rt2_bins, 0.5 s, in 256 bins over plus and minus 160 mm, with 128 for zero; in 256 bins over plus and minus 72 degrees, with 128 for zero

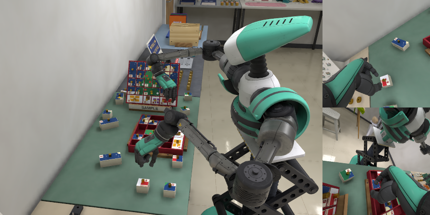R 362 -359 119, -1 0 -100, -67 74 1, 9, tips 15 30 124, 15 64 126, 7 44 74, -10 40 66, -21 39 59. L 508 160 116, -1 0 -100, -100 2 1, 10, tips 15 -29 124, 15 -65 126, 6 -44 74, -10 -40 66, -22 -39 60. Base. Camera 533 1078 826, -8 -88 -46, -100 9 0

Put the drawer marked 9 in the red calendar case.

0 128 128 128 128 128 128 230 128 128 128 128 128 128 128 128 128 128 128 128 128 128 128 136 132 113 128 128 138 230 128 128 128 128 128 128 128 128 128 128 128 128 128 128 128 128 128 128
